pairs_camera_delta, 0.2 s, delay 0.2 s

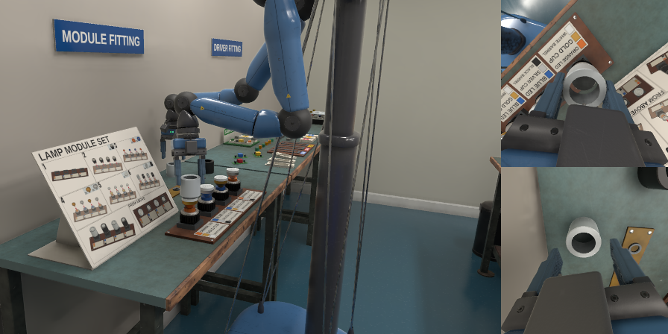R -326 -46 1810, -4 97 25, 100 6 -6, 74. L -177 40 1255, 5 100 1, -94 5 -33, 58. Base. Camera 1314, 4 -97 -25

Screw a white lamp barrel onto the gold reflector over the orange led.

R: position x=-2 y=+26 z=+7 rotation rx=+0.0 ry=+0.0 rz=+0.0 | L: position x=-2 y=+36 z=+10 rotation rx=+0.0 ry=+0.0 rz=+0.0 grip=-11 | base forward=+0 left=+0 turn_left=+0.0
